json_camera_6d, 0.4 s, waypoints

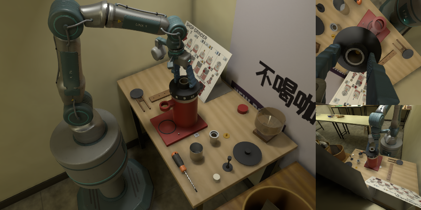R 91 -115 1072, 11 68 73, -77 -40 49, 69. Base. Camera 980, -10 -68 -73
{"arm": {"position": [0.091, -0.115, 1.072], "rotation": [-0.629, 0.613, -0.479, -0.770, -0.404, 0.494], "gripper": 0.069}, "base": [0.000, 0.000, 0.000]}

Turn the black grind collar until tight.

{"arm": {"position": [0.085, -0.093, 1.052], "rotation": [0.282, 0.683, -0.674, -0.954, 0.275, -0.120], "gripper": 0.069}, "base": [0.000, 0.001, 0.000]}
